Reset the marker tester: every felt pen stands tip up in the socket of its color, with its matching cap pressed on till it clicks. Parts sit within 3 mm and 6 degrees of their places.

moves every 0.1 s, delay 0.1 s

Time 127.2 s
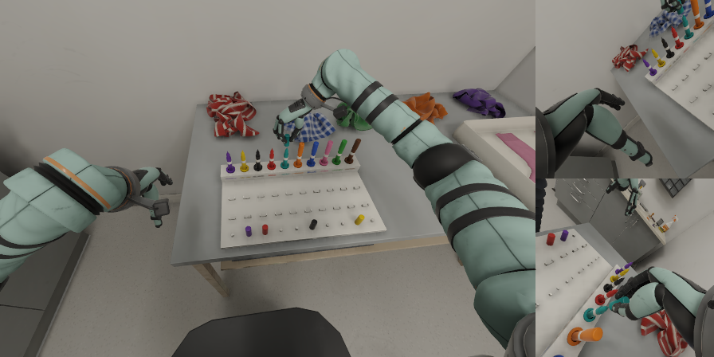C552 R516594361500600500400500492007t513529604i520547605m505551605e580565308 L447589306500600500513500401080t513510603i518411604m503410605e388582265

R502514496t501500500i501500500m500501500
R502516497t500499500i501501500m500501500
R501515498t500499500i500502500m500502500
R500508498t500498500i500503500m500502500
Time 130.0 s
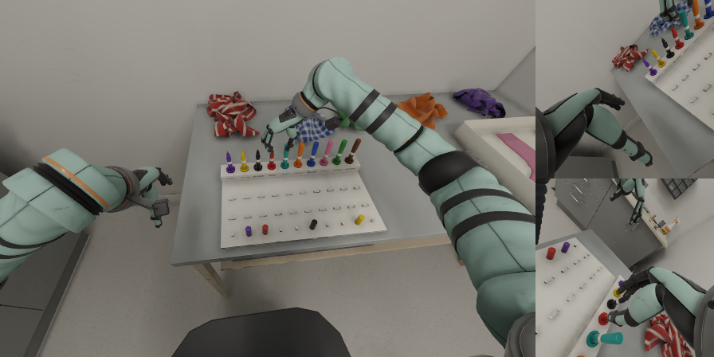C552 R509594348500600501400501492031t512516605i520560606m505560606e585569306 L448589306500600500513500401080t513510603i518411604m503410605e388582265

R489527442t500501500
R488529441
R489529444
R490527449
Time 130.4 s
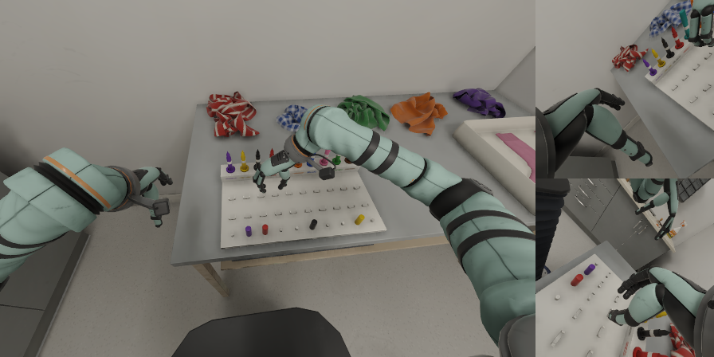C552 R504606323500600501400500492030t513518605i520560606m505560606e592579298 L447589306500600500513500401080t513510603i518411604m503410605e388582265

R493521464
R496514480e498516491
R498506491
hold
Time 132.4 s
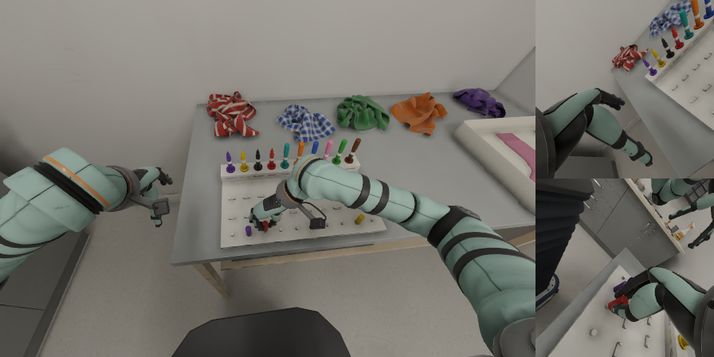C552 R501618308500600500400500491009t513528604i520548606m506550606e592590291 L447589306500600500513500401080t513510603i518411604m503410605e388582265

R503456549e489470523
R505461556e486471522
R506469558t501510497i499495498m499494498
R506475558t501511497
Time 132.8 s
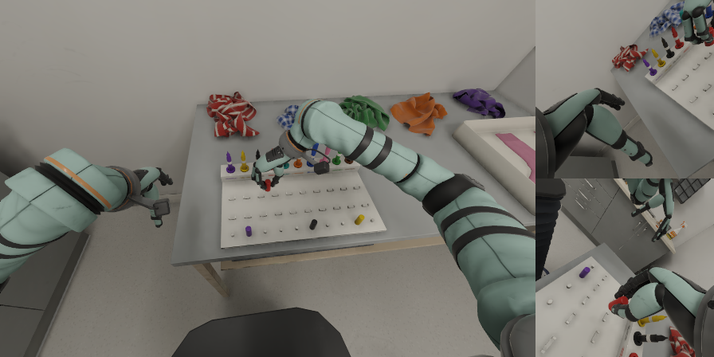C552 R502601331500600499400500491009t513527605i520548606m506550605e588577301 L448589306500600500513500401080t513510603i518411604m503410605e389582265

R506483557t501512496m499493497
R507489554
R505495541
R503498526
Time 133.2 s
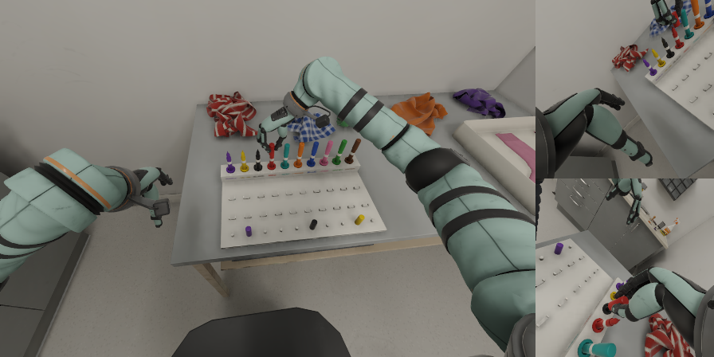C552 R505594355500600499400500491008t513528604i520547605m505549605e578568308 L448589306500600500513500401080t513510603i518411604m503410605e389582265

R502500512
hold
Rt500509498m500494498
Rt500508498i499497499m500495498
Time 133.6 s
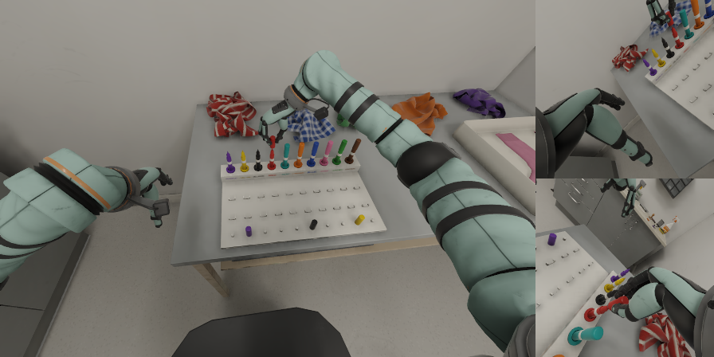C552 R506595360500600500400500491008t513528604i520547605m505549605e574566310 L448589306500600500513500401080t513510603i518411604m503410605e389582265

R501500499t500506498m500496498
R501506499t500503499i500499500m500499499
R501513499t500500499i500501500m500501500
R500516498t500499500i500501500m500501500
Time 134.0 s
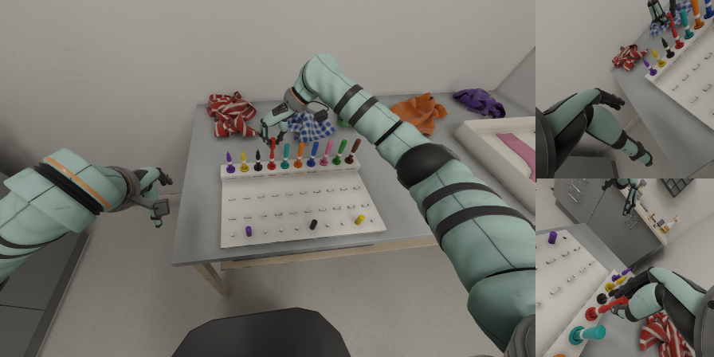C552 R506597360500600500400500491010t513527605i520548606m505550606e574567310 L448589306500600500513500401080t513510603i518411604m503410605e389582265

R500515498t500499500i500502500m500502500
R500508499t500498500i500503500m500502500
R501500499t500495500i500508500m500506500
R501487499t500493500i500510500m500508500
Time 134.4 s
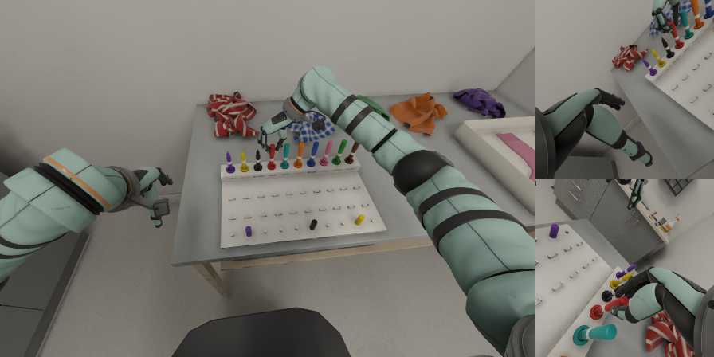C552 R505602360500600500400500491014t513525604i520551606m505552606e573570309 L448589306500600500513500401080t513510603i518411604m503410605e389582265

R499477499t500495500
R489481499
R480491500i500501500
R484499500500501500500
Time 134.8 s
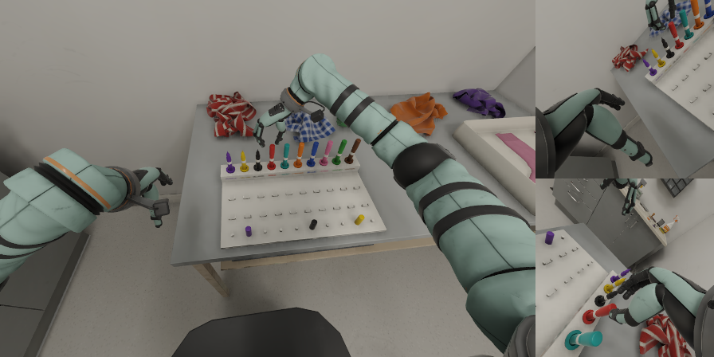C552 R502596360500600500400500491028t513519604i520560606m505560606e572567310 L447589306500600500513500401080t513510603i518411604m503410605e388582265

R494503499
R501505499501500500500
R503507499
R503509499
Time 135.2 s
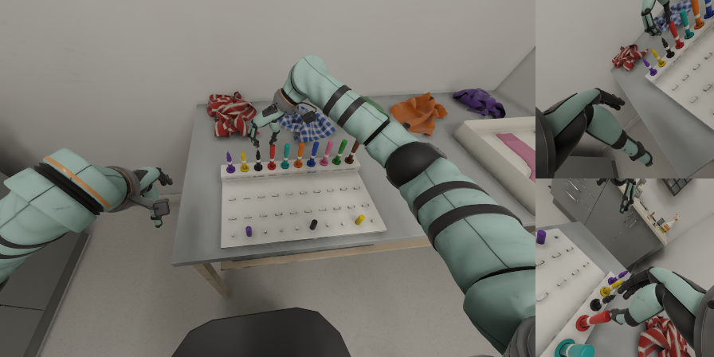C552 R500597360500600501400500492028t513520604i520560606m505560606e569567311 L448589306500600500513500401080t513510603i518411604m503410605e389582265

R502510500
R501510501
Rt500496501
hold
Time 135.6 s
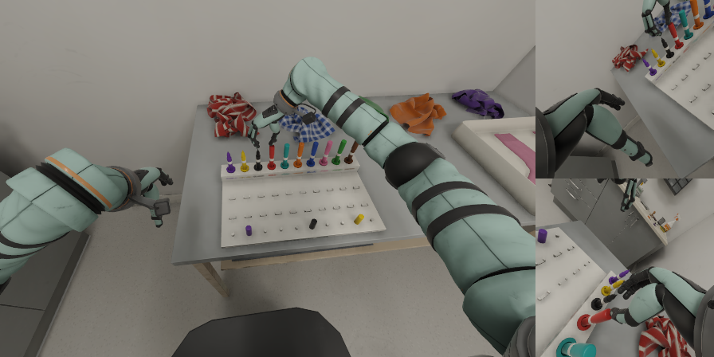C552 R500598361501600501400501492026t513521603i520560606m505560606e568567312 L448589307500600500513500401080t513510603i518411604m503410605e389583266

Rt499496502
R502508500t499494502i500501500m500501500
R502500500
R502492499t499493502
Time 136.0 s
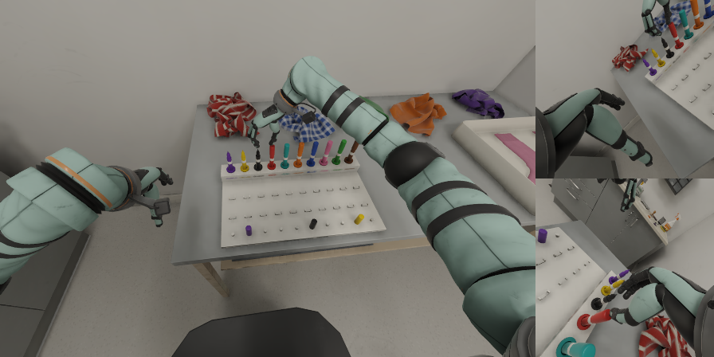C552 R500598361502600501400502492028t513520604i520560606m505560606e568567312 L448589307500600500513500401080t513510603i518411604m503410605e389583266

R504486492
R509484481t500500499
R519492466t500503499
R528503454
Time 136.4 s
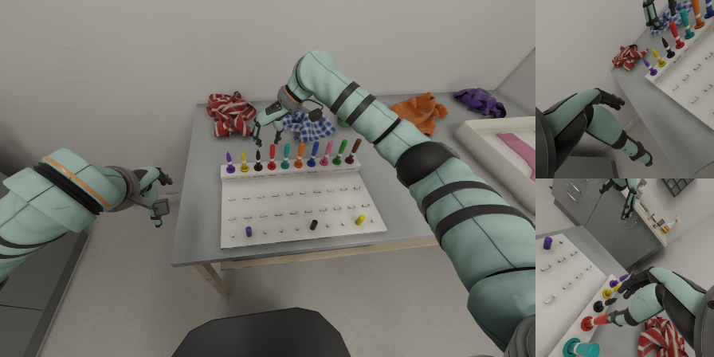C552 R503593355501600501400501492033t512515605i520561606m505561606e573566310 L448589306500600500513500401080t513510603i518411604m503410605e389582264

R535515449
R537524448
R537528447
R537529447e544519458
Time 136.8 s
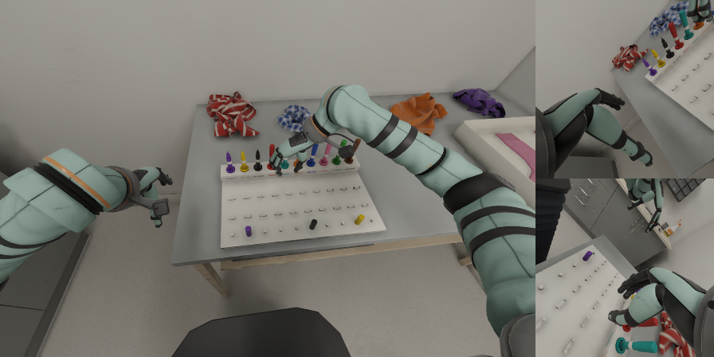C552 R517601334500600502400500492031t512517605i520561606m505561606e595573299 L447589306500600500513500401080t513510603i518411604m503410605e388582265

R535529450e539517456
R532528455e533511457
R523521468e522507468
R513514481
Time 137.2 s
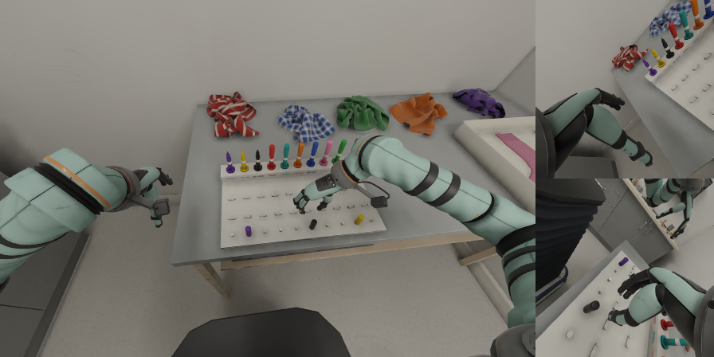C552 R531613314500600502400500492031t512517605i520561606m505561606e613580280 L447589306500600500513500401080t513510603i518411604m503410605e388583265

R505508491
hold
hold
hold
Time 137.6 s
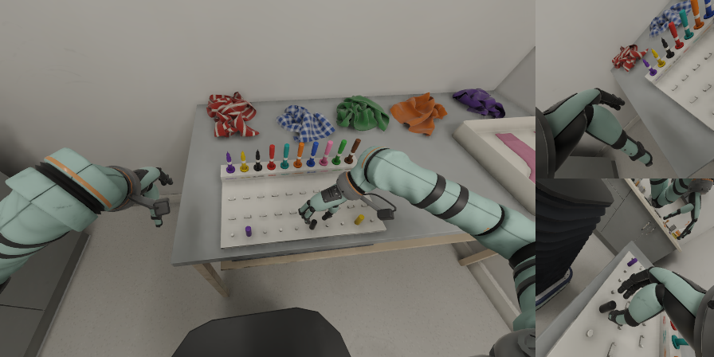C552 R534616311500600501400500492031t512517605i520561606m505561606e616581275 L447589306500600500513500401080t513510603i518411604m503410605e389583265

R500508499t500504500i500496500m500496500
R500517499t500506500i500494500m500494500
R500517499t500506500i500494500m500494500
R500512499500500500500t500506500i500493500m500494500
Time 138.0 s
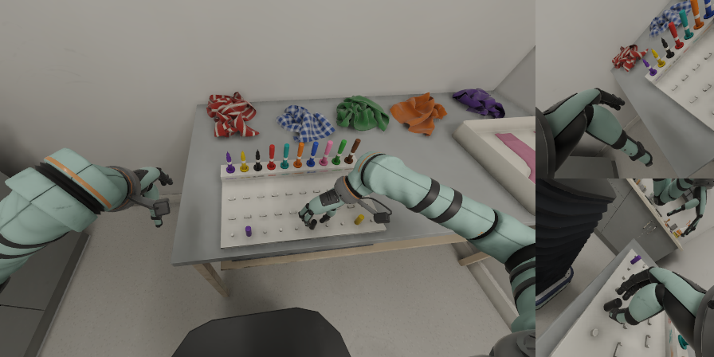C552 R534621311500600500400500492023t512521605i520556606m505557606e616583274 L447589306500600500513500401080t513510603i518411604m503410605e389583265

Rt500505500i500493500m500494500
Rt500505500i500493500m500494500
R499499499t500506499i500493499m500494499
Rt500501499i500494499m500498499
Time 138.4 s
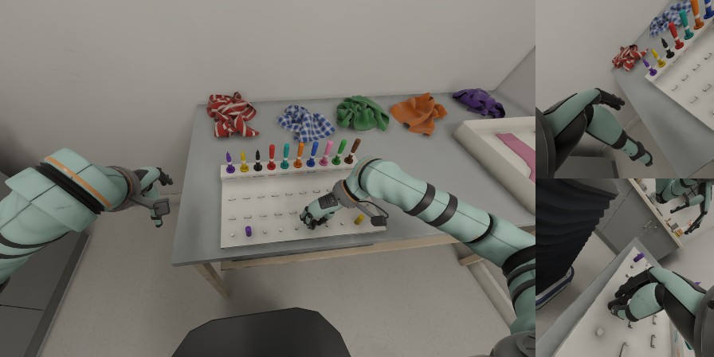C552 R534624311500600500400500492011t512526605i521549606m505550606e615585273 L447589306500600500513500401080t513510603i518411604m503410605e389583265

Rt501506498i499497499m500497498
R500497499t501511497i498497499m500496498
R500491499t501512497i498497498
R499482501t501509497
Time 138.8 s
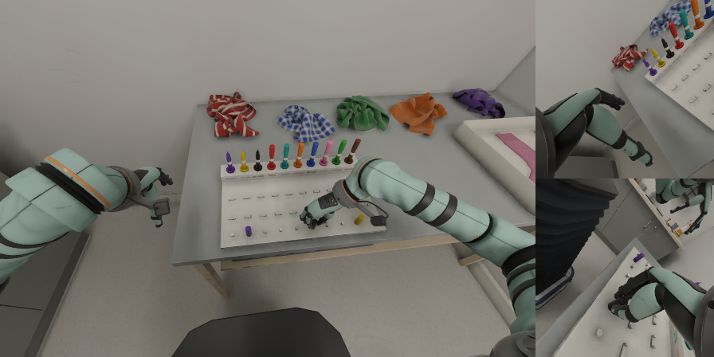C552 R533623311500600500400500492009t512527605i520548606m505549605e615585273 L447589306500600500513500401080t513510603i518411604m503410605e389583265

R494470512t501508498
R487462525
R476461536t501509498
R467465542t501510497m500495498
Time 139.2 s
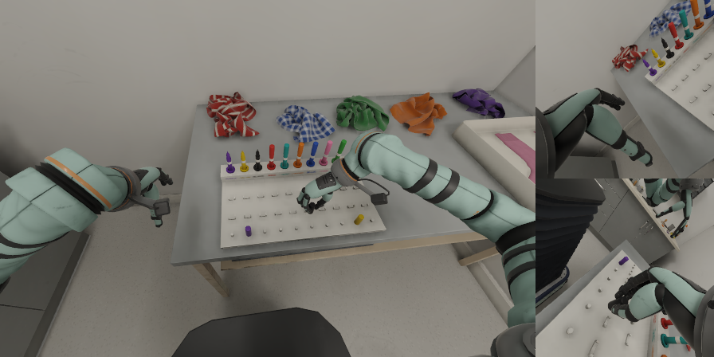C552 R529610319500600500400500492009t513527605i520548605m505549606e613579281 L447589306500600500513500401080t513510603i518411604m503410605e388583265

R462470544t501511497i499495499
R461474543t501512496i499494498m500494497e452491538
R461479543
R461484543
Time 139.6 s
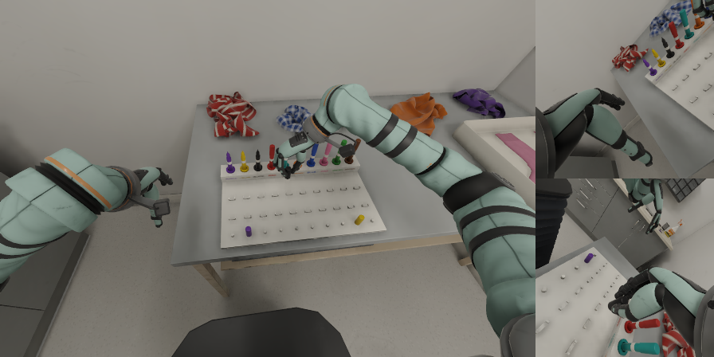C552 R513598338501600499400500491008t513528604i520548605m506549606e595573299 L447589306500600500513500401080t513510603i518411604m503410605e389582265

R462490540
R465494536
R475497527
R485499516
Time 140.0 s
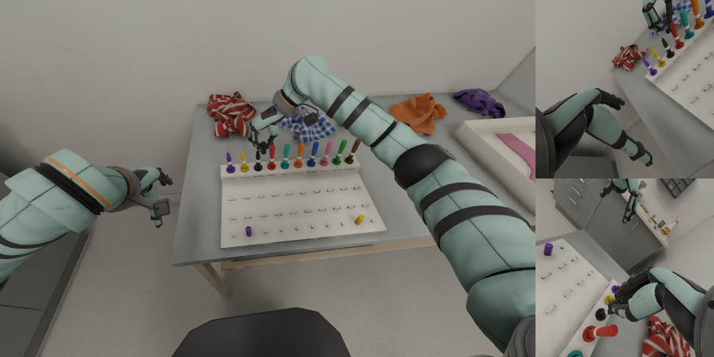C552 R498594355501600499400500491008t513528604i520547605m506550605e573567310 L448589306500600500513500401080t513510603i518411604m503410605e389582265

R493500507
hold
R501499499
hold
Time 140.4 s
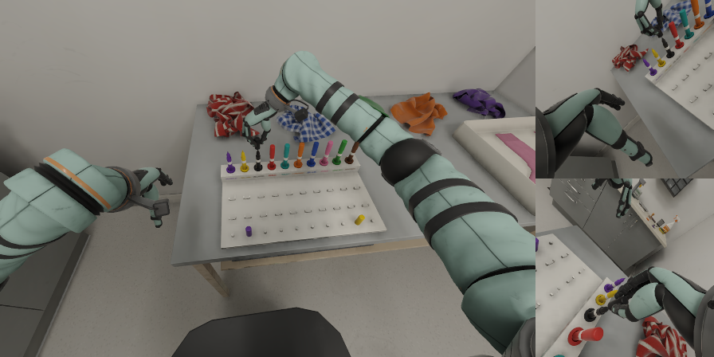C552 R494595358500600500400500492008t513528604i520547605m506550605e566565311 L448589306500600500513500401080t513510603i518411604m503410605e389582265

hold
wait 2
R502498499
hold
hold
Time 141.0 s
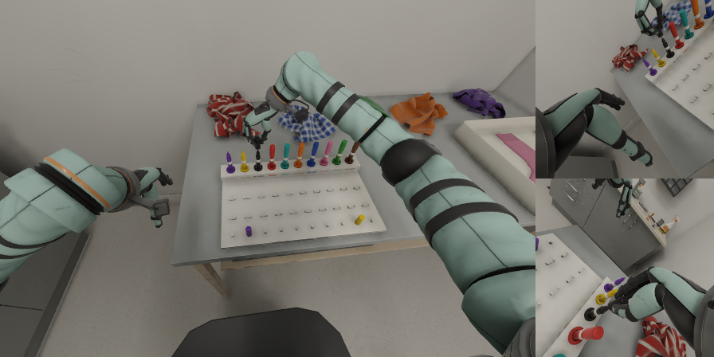C552 R495594359500600500400500492008t513528604i520547605m506550605e566566311 L448589306500600500513500401080t513510603i518411604m503410605e389582265

hold
R500507499t500506499i499498500m500497499
R500514499t501500500i500499500m500499500
R500516498t500499500i500501500m500501500
R500514498t500499500i500501500m500502500
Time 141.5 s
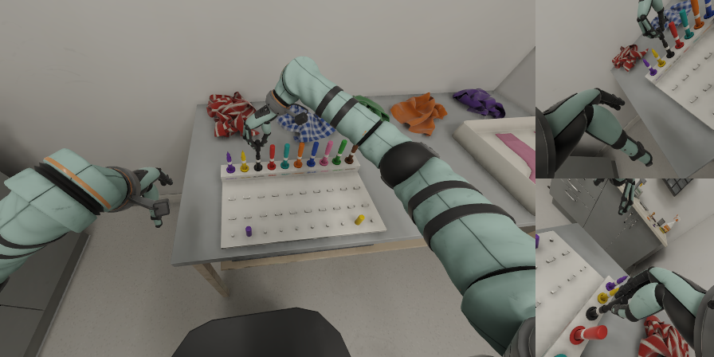C552 R495598359500600500400500492010t513527605i520548606m506550606e566567311 L448589306500600500513500401080t513510603i518411604m503410605e389582265

R501508499t500499500i500502500m500503500
R501500499t500498500i500503500m500503500
R500487499t500492499i500510499m500508499
R498477499t500494500
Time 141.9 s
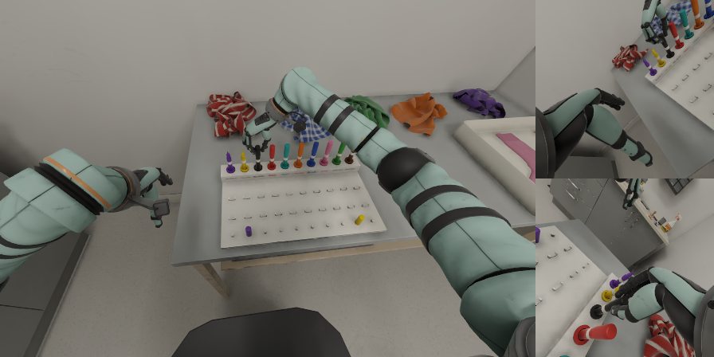C552 R495602359500600500400500492014t513525605i520550606m506553606e566570310 L448589306500600500513500401080t513510603i518411604m503410605e389582265

R489482499t500496500
R481492500
R486499500
R495502500500500501500
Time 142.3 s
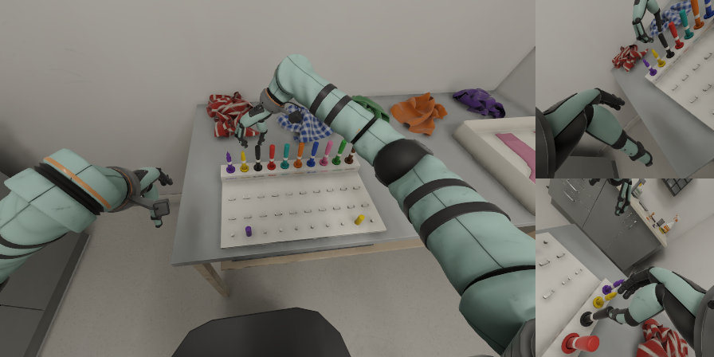C552 R490596359500600500400500492028t512519605i520559605m506560605e562566312 L447589306500600500513500401080t513510603i518411604m503410605e389582265

R501505499
R502507499
R503509499
R502511500
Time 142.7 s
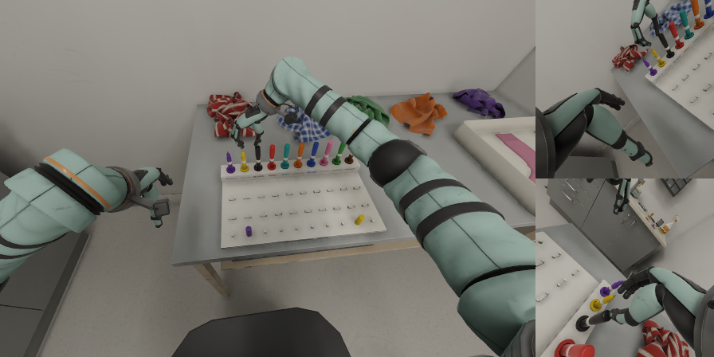C552 R489597359499600500400499492027t513520604i520559605m506560605e560566312 L448589306500600500513500401080t513510603i518411604m503410605e389582265

hold
R502510501t500495501
Rt500494501
Rt500493502
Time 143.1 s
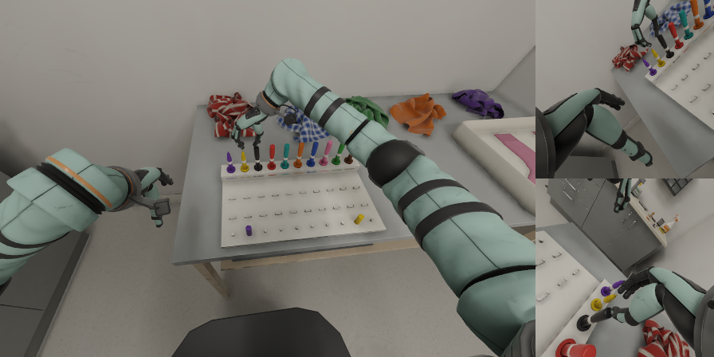C552 R489598360500600500400500492024t513523603i520559605m506560605e560567312 L448590307500600500513500401080t513510603i518411604m503410605e389583266

R502508500t500491502i500501500m499501500
R502500500t499489502
R502492499t499489502
R503487496t499492501
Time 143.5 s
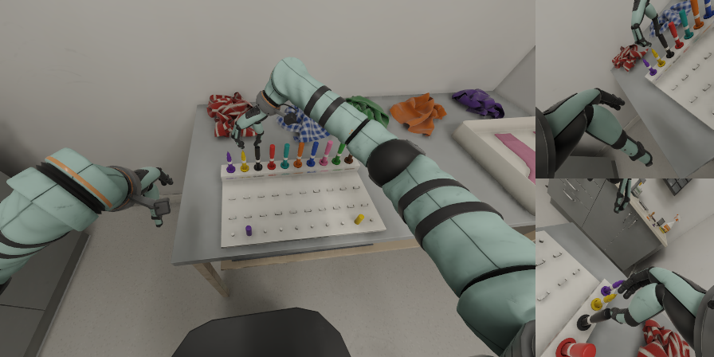C552 R489598360500600500400500492029t513519604i520560605m505561605e560566312 L448589306500600500513500401080t513510603i518411604m503410605e389583265

R507485491t500500501
R517489483t500504499
R527494477t500505499
R540500473t500504499
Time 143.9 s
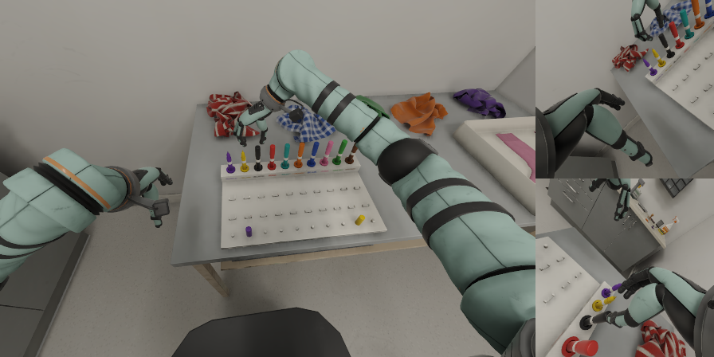C552 R493593356500600500400500492034t512514605i520560605m505561605e567566311 L448589306500600500513500401080t513510603i518411604m503410605e389582265

R550506471
R556511469
R557515468
R557518468
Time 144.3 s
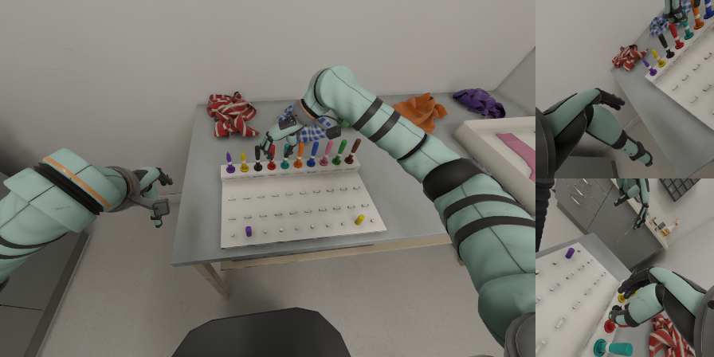C552 R512596344499600501400499492030t512518604i520560605m505561605e590571303 L447589306500600500513500401080t513510603i518411604m503410605e389582265

R557519468
R557519468
R557519469
R557520469e536498452
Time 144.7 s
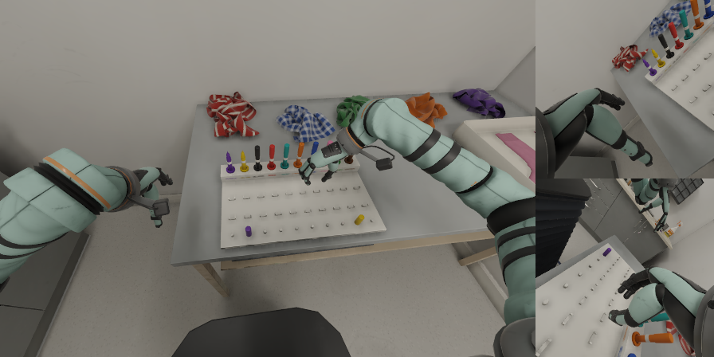C552 R537604330499600501400499492030t512518604i520560605m505561605e612574285 L447589306500600500513500401080t513510603i518411604m503410605e388583265

R554519470e530496453
R546517475e523494459
R536515481
R523512488
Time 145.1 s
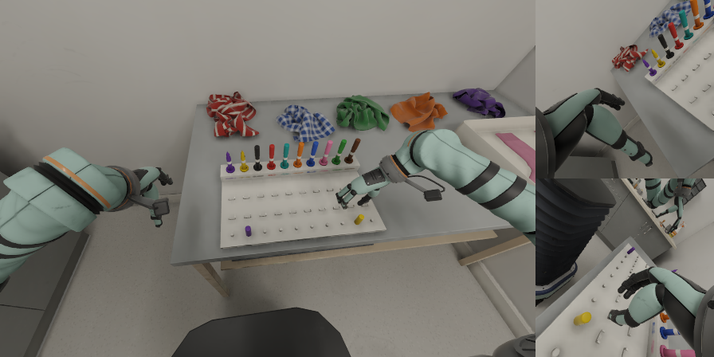C552 R559612318499600501400499492030t512518604i520560605m505561605e626572264 L447589306500600500513500401080t513510603i518411604m503410605e388583265

R511507493
R504502497
R501499499
hold
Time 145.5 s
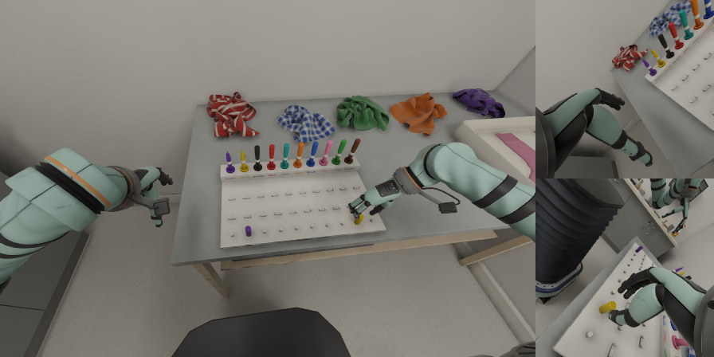C552 R566616315499600500400499492030t512518604i520560605m505561605e628571258 L447589306500600500513500401080t513510603i518411604m503410605e388583265

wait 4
R499498499
hold
hold
R499508499t500502500i500498500m500498500
R499517499t500504500i500496500m500496500
